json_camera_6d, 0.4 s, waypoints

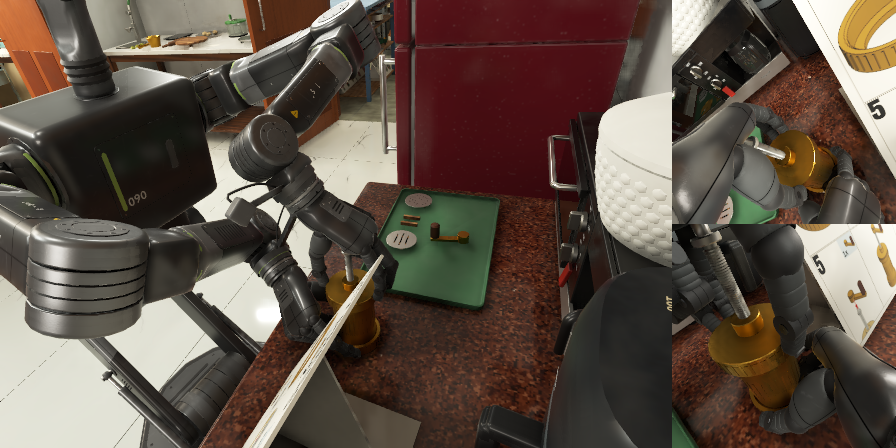R 27 165 636, 82 49 29, -5 57 -82, 47, tips 16 4 125, 15 86 125, 6 45 62, -10 43 56, -22 42 51. L 21 85 583, 10 81 57, -94 -12 33, 67, tips 15 -6 124, 24 -89 125, 6 -88 125, -10 -40 59, -21 -40 54. Base. Camera 513, -10 -82 -57
{"right": {"position": [0.027, 0.165, 0.636], "rotation": [0.572, -0.654, -0.495, -0.053, 0.572, -0.818], "gripper": 0.047, "thumb": [0.016, 0.004, 0.125], "index": [0.015, 0.086, 0.125], "middle": [0.006, 0.045, 0.062], "ring": [-0.010, 0.043, 0.056], "little": [-0.022, 0.042, 0.051]}, "left": {"position": [0.021, 0.085, 0.583], "rotation": [-0.334, 0.570, -0.750, -0.937, -0.115, 0.330], "gripper": 0.067, "thumb": [0.015, -0.006, 0.124], "index": [0.024, -0.089, 0.125], "middle": [0.006, -0.088, 0.125], "ring": [-0.010, -0.040, 0.059], "little": [-0.021, -0.040, 0.054]}, "base": [0.000, 0.000, 0.000]}

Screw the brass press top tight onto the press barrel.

{"right": {"position": [0.027, 0.165, 0.636], "rotation": [0.573, -0.654, -0.494, -0.053, 0.572, -0.818], "gripper": 0.032, "thumb": [0.016, 0.021, 0.124], "index": [0.015, 0.072, 0.124], "middle": [0.006, 0.045, 0.062], "ring": [-0.010, 0.043, 0.056], "little": [-0.021, 0.041, 0.051]}, "left": {"position": [0.020, 0.087, 0.585], "rotation": [-0.921, 0.291, -0.258, -0.376, -0.499, 0.781], "gripper": 0.052, "thumb": [0.015, -0.023, 0.123], "index": [0.023, -0.078, 0.125], "middle": [0.007, -0.079, 0.124], "ring": [-0.010, -0.041, 0.057], "little": [-0.021, -0.041, 0.051]}, "base": [0.000, 0.000, 0.000]}
